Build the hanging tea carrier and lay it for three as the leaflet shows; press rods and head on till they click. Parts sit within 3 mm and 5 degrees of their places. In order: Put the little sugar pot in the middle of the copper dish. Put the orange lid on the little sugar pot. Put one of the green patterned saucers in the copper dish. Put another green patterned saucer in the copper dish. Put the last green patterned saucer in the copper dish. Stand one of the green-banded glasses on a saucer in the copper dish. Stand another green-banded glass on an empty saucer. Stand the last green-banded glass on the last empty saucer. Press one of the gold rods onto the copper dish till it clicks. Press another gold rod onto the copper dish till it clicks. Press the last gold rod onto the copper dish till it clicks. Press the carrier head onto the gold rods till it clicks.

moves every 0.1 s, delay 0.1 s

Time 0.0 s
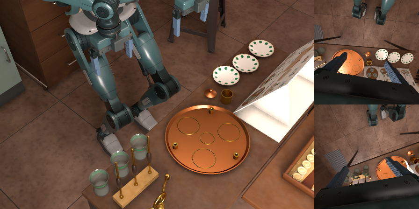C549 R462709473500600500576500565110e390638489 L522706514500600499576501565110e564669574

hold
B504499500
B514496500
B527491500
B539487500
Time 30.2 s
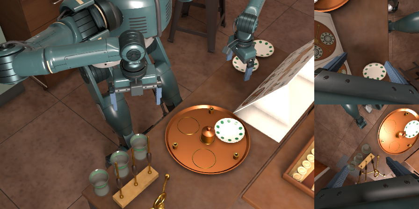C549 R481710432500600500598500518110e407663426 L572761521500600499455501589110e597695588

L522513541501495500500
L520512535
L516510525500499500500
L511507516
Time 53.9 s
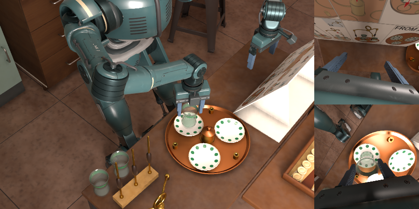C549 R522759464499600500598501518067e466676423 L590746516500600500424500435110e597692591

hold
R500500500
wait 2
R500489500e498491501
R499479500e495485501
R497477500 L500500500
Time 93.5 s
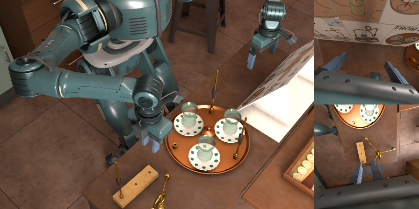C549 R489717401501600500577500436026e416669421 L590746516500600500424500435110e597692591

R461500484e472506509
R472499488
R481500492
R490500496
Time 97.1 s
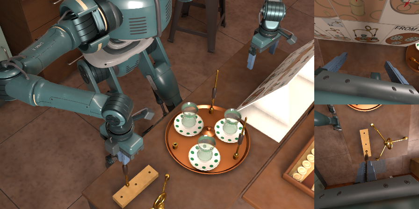C549 R477727402499600500577500436005e406674423 L590746516500600500424500435110e597692591

R535500541
R536501541e529486494
R536502541
R535503540
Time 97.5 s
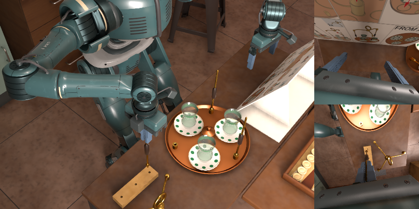C549 R492728419499600500577500436005e420669420 L590747516500600500424500435110e597692591

R533506538
R531507536
R525507529
R519506522
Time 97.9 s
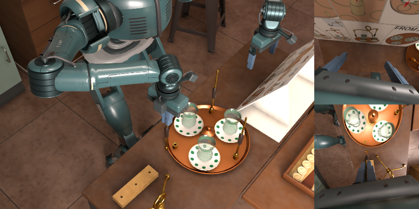C549 R506730435499600500577501436005e435667419 L590746516500600500424500435110e597692591

R512505513500500499500
R506502506
R502501502
hold
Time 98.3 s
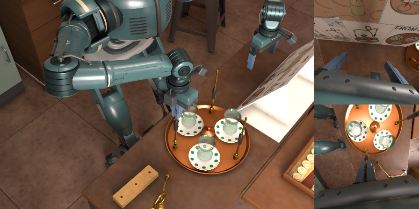C549 R510732440500600500577500436005e439667419 L590746516500600500424500435110e597692591

R500500500
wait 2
R499501501
R499503502e500497501
R499506502
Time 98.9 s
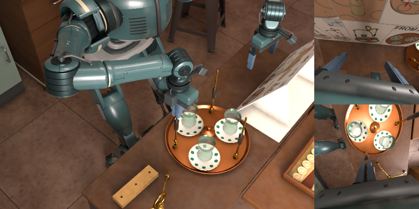C549 R510732441500600500577500436005e440667419 L590746516500600500424500435110e597692591

R500507501
R500510500
R500512500
R500509500
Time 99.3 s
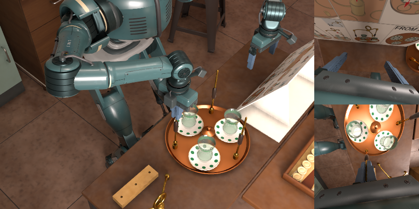C549 R510735441500600500577500436005e440667419 L590746516500600500424500435110e597692591

hold
hold
R500506500
R500510500
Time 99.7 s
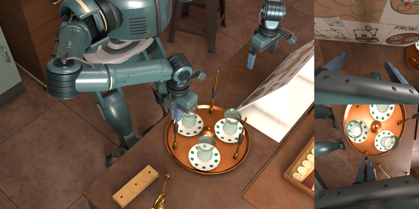C549 R510737441500600500577500436005e440668418 L590746517500600500424500435110e597692591

R500513500
R499515500
R499516500
R499515500
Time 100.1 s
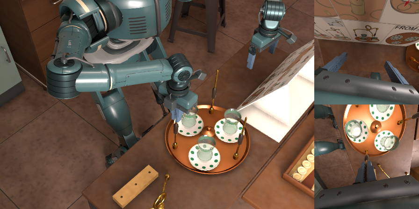C549 R510737441500600500577500436005e441668418 L590746517500600500424500435110e597692591

R499509500
R499503500
R499499500
R499496500
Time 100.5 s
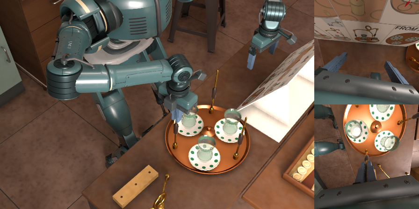C549 R510738441500600500577500436005e440668418 L590747516500600500424500435110e597692591

hold
hold
R500496500500500500515
hold
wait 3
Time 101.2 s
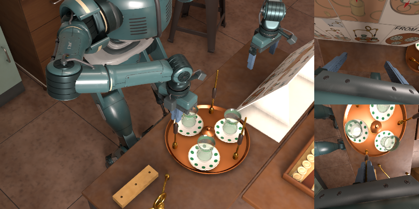C549 R510737441500600500577500436005e440669418 L590746516500600500424500435110e597692591

hold
hold
hold
R500499500
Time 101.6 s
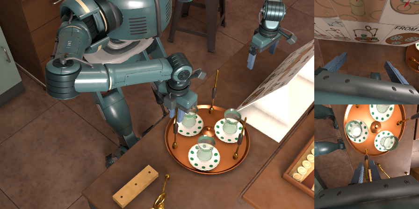C549 R510736441500600500577500436020e440668418 L590746516500600500424500435110e597692591

R500491500
R500480500
R500469500
R499464500e496483505
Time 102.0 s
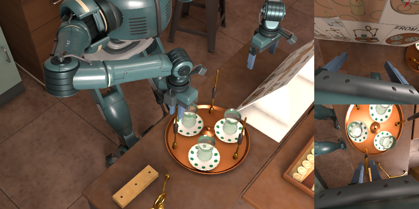C549 R510730441500600500577500436020e439666419 L590746516500600500424500435110e597692591

R499469497e496485505
R498480491500500500510
R495493477
R492503462
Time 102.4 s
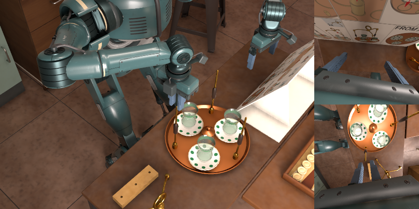C549 R509719438500600500577500436020e437661421 L590747517500600500424500435110e597692591

R490515454500501500500
R490522452
R490526453500501501500
R490527453e493513497
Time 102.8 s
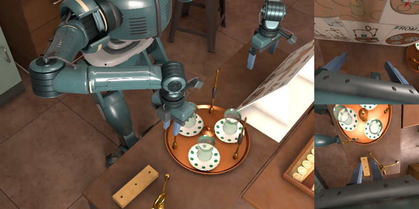C549 R505727416500600501576501435030e430669418 L590746516500600500424500435110e597692591

R490528453499501500500e496513497
R490528454e498514497
R491527455500501500500e502514497
R491525457500501500500e505513497
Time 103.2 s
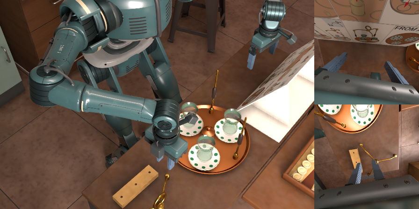C549 R501738398499600500576501435030e429673417 L590746516500600500424500435110e597692591

R493519464
R494513473
R497507483
R499504491
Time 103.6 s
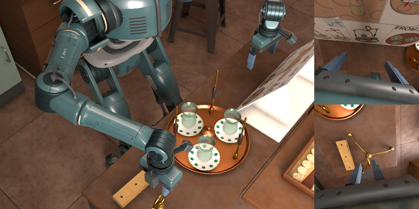C549 R497746384499600501575501434030e431678416 L590746516500600500424500435110e597692591

hold
R500500499
hold
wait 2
R500507500500500500492
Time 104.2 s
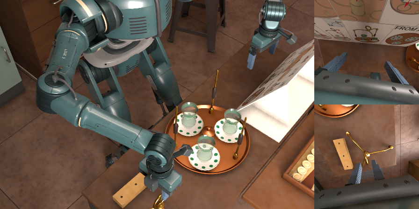C549 R497746383500600500575501434030e432679416 L590746516500600500424500435110e597692591

R500516500
R500525500
R500529500
R500528500499500499500
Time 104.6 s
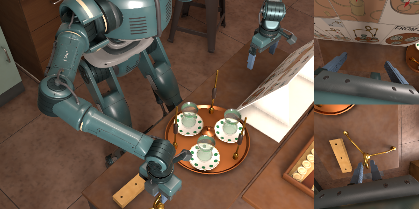C549 R497754383499600500575501434022e433681416 L590746516500600500424500435110e597692591

R500524500
R500517501500500500500
R500511500
hold
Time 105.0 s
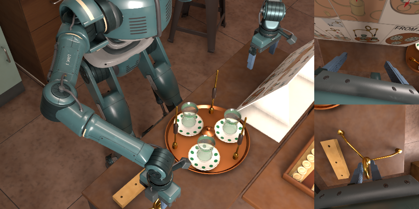C549 R497764383500600500575500434022e434686415 L590746516500600500424500435110e597692591

R500501500
R500500500500500500478
R500500500
hold
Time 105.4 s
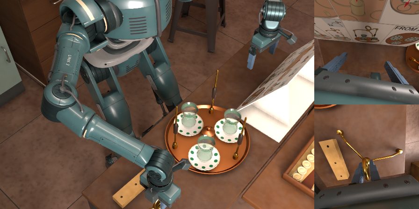C549 R497764383500600500575500434009e434686415 L590746516500600500424500435110e597692591

hold
hold
hold
R501489501
R502476501
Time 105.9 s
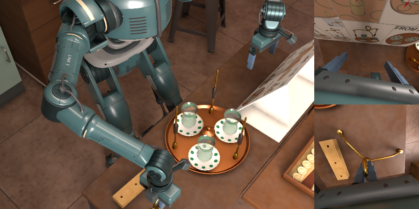C549 R497764383500600500575500434009e434686415 L590746516500600500424500435110e597692591

R506462503
R510453505e502479502
R514448508e506475503
R515447511
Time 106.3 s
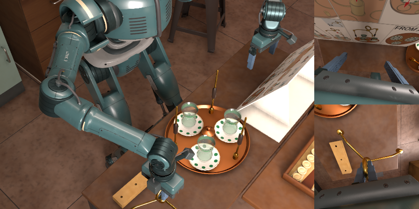C549 R500749384500600500575500434009e434680416 L590747516500600500424500435110e597692591

R517448514
R518449516
R520452520
R522455524
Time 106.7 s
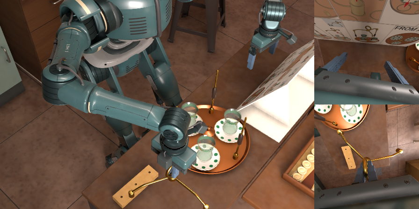C549 R507727389500600500575500434009e438671418 L590746516500600500424500435110e597692591

R524459529
R525464534e519479509
R526471539e520480510
R526477543e520483510
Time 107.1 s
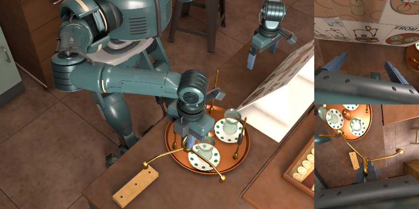C549 R519708404500600500575500434009e448660422 L590746516500600500424500435110e597692591

R526484546
R525489548
R523494550
R521498551
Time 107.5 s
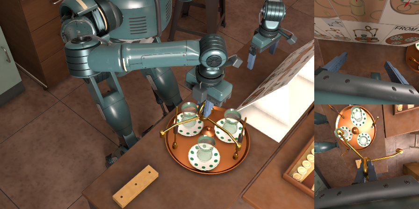C549 R528702421500600500575500434009e455656425 L590747516500600500424500435110e597692591

R518500549
R514502546e517492512
R510501537
R506501527
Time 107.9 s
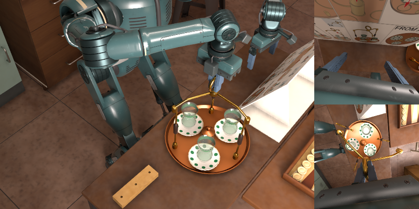C549 R536702442500600500575500434009e463653430 L590747516500600500424500435110e597692591

R503500516
R501500507
R500499502
R500499501
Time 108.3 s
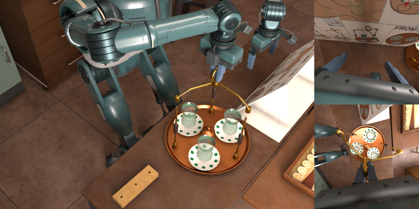C549 R538702450500600500575500434009e466652432 L590746516500600500424500435110e597692591

hold
hold
hold
R499507498
R499514497
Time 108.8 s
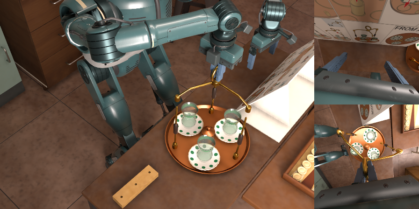C549 R538703451500600500575500434009e466652432 L590746516500600500424500435110e597692591

R499516498
R500514499
R500512500
R500511500
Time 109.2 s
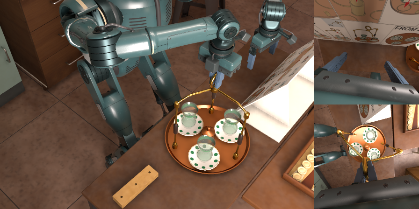C549 R538709450500600500575500434009e466654430 L590746516500600500424500435110e597692591

hold
R500502500
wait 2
R500506500
R500510500
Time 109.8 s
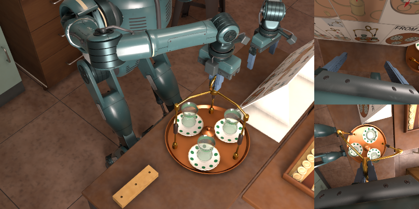C549 R538711450500600500575500434009e466655430 L590746516500600500424500435110e597692591

R500514500
R500518500
hold
hold
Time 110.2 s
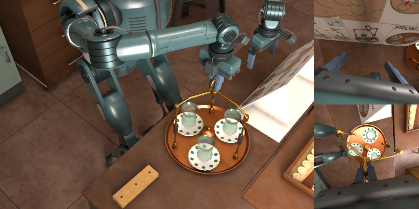C549 R538711450500600500575500434009e466656430 L590746517500600500424500435110e597692591

R499511500
R499504500
R499500500
R499497500
hold
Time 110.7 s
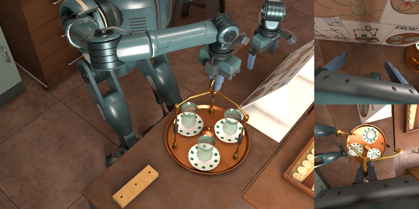C549 R538711450500600500575500434009e466656430 L590747516500600500424500435110e597692591

hold
R499497500500500500515
hold
hold
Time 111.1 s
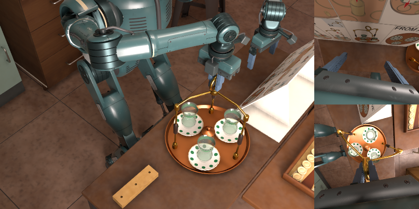C549 R538711450500600500575500434017e466656430 L590746516500600500424500435110e597692591

hold
R501495500
R500486501
R500476501e499488506
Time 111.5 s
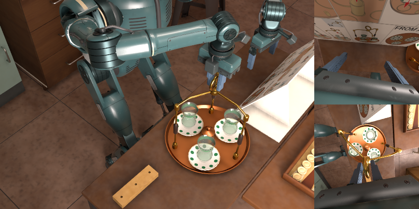C549 R538709450500600500575500434024e466655430 L590746516500600500424500435110e597692591

R500468500e499484509
R499467500
R497474501
R489481504
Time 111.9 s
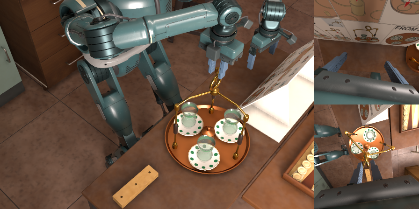C549 R538696450500600500575500434024e465650433 L590747517500600500424500435110e597692591

R475486508
R464490511
R457494512
R459497512
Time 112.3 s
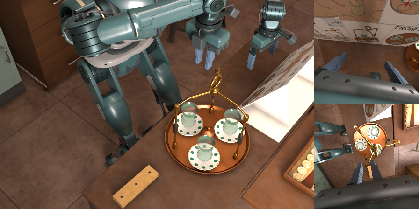C549 R526690454500600500575500434024e457646432 L590746516500600500424500435110e597692591

R466499510
R476499508e480497498
R486500504
R493500502
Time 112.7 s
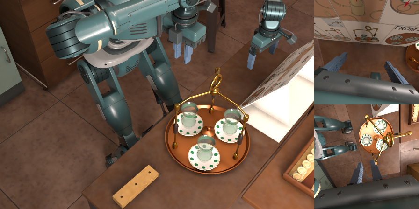C549 R513689458500600500575500434024e445645429 L590746516500600500424500435110e597692591

hold
hold
hold
hold
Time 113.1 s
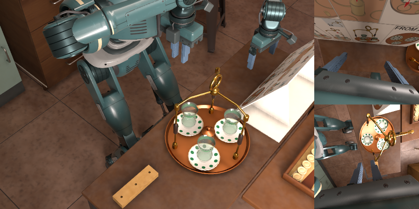C549 R512689458500600500575500434024e444645429 L590746516500600500424500435110e597692591

hold
hold
hold
hold
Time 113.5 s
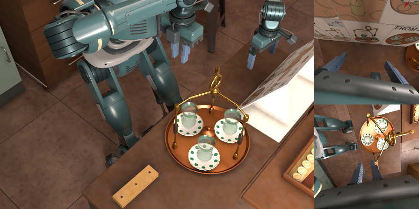C549 R512690458500600500575500434024e444645429 L590746516500600500424500435110e597692591

hold
hold
hold
hold
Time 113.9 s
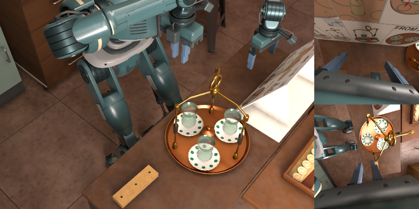C549 R512690458500600500575500434024e444645429 L590746516500600500424500435110e597692591

done
